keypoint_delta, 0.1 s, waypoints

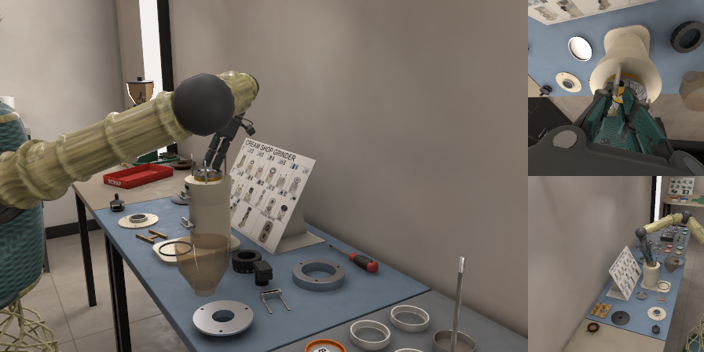R -154 332 1361, -41 91 -5, 11 0 -99, 16. Base. Camera 594, 0 27 96, 100 1 0

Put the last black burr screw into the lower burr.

R502477498498500503497500503 B500500500
